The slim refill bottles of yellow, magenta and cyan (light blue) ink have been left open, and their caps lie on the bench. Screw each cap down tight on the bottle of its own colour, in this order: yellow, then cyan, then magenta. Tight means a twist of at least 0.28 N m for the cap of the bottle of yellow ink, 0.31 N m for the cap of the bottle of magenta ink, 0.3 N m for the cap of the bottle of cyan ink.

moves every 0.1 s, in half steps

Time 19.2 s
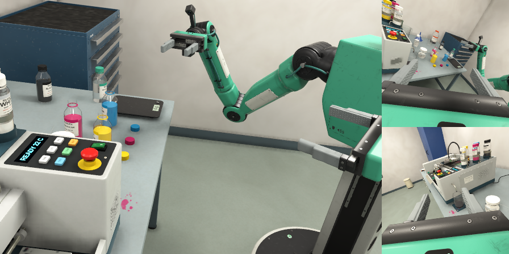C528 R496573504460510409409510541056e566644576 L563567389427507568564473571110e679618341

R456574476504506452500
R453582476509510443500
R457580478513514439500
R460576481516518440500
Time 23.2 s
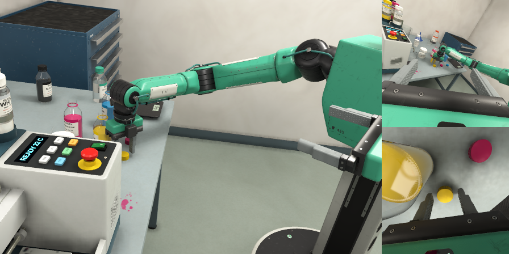C528 R463660492500600500573500568052e526613560 L563567389427507568564473571110e679618341

R502508499
hold
hold
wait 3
R503494501
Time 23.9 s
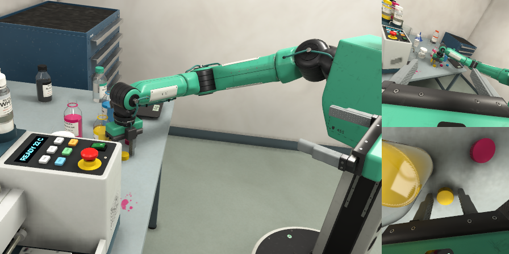C528 R463662492500600500573500568052e527613560 L563567389427507568564473571110e679618341

hold
hold
hold
R502498499500500500460
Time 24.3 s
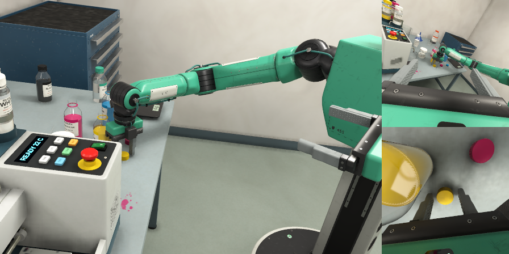C528 R463661492500600500573500568052e527613561 L563567389427507568564473571110e679618341

R502498499500500500460
R503498501500500500460
R503496501500500500490
R503496501500500500490
R502498499500500500490
hold
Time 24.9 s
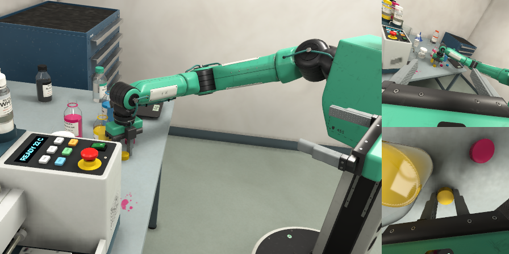C528 R463661492500600500573500568033e527613560 L563567389427507568564473571110e679618341

hold
R503486501
R503466501
R502440499500494500500
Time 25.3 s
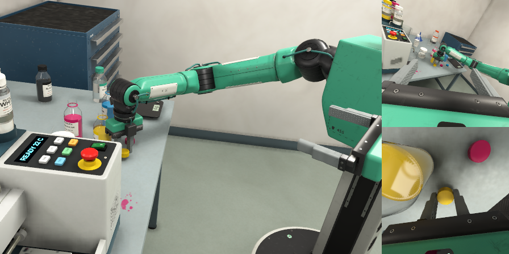C528 R463657492500600500573500568033e526612561 L563567389427507568564473571110e679618341

R504420498500484500500
R502422499500460500500
R503440501500426500500
R503456501500400500500
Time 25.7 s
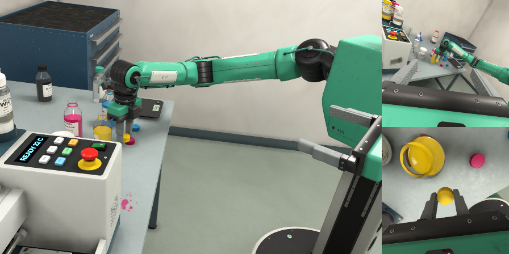C528 R464643492500600500541500591033e524606561 L563567389427507568564473571110e679618341

R502460499500394500500
R502460499499394498500
R503460501499392498500
R501460502497392499500
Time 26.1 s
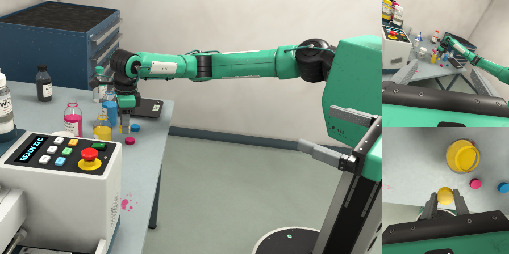C528 R463635492500600500464500593033e522601562 L563567389427507568564473571110e679618341

R498460501498392501500
R496460502500392500500
R495460503500392500500
R490462502499394498500
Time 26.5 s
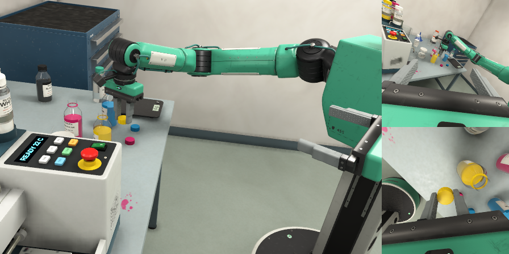C528 R462627493500600500408500540033e521596562 L563567389427507568564473571110e679618341

R486464504500392500500e490490483
R483468506500390500500
R479470508500392500500
R476474509500394500500
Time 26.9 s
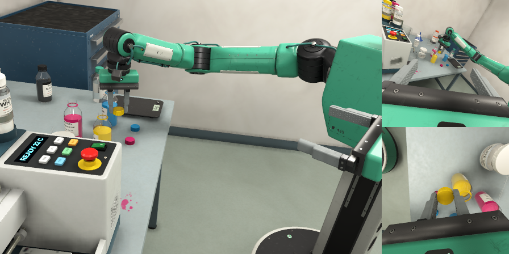C528 R457621494500600500407500463033e519593559 L563567389427507568564473572110e679618341

R473478508500392500500
R471482509500390500500
R469486510500390500500
R469490510500396500500
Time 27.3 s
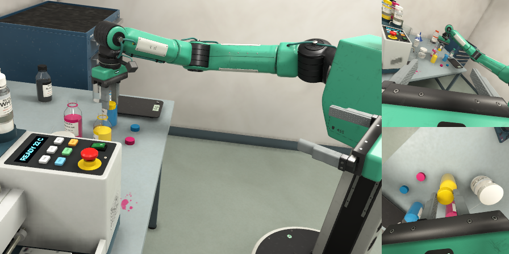C528 R451618496500600500462500408033e517589557 L563567389427507568564473572110e679618341

R470494512500402500500
R476496509500416500500
R481496507500434500500
R488496503500456500500
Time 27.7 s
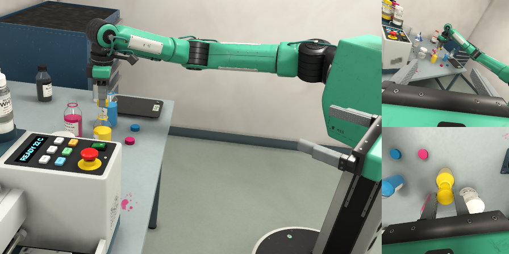C528 R445618498500600500517500401033e516587554 L563567389427507568564473572110e679618341

hold
R503496501501496502500
hold
hold
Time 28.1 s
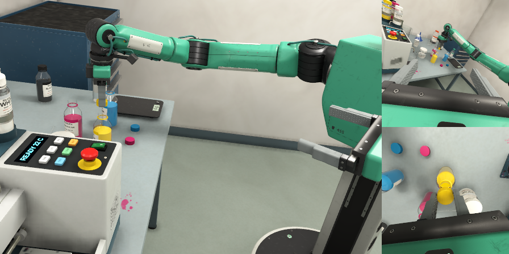C528 R445618498500600500521500402033e516587554 L563567389427507568564473571110e679618341

R507512501497500512500
R512526501494500525500
R511524504493500532500
R505516502492500530500
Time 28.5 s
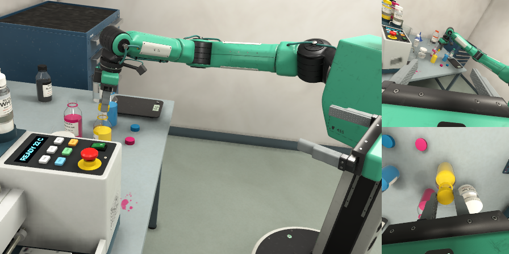C528 R446622499482598497521501402033e520588563 L563567389427507568565473571110e679618341

R502508499493498519500
R501504497
R496500497
R494500496501500497500
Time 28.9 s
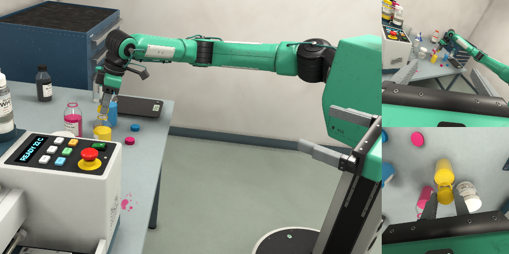C528 R445624498477597494522500402033e522588567 L563567389427507568564473571110e679618341

R497500499503502488500
R500502500507502477500
R504504500508500470500
R506504499508500470500
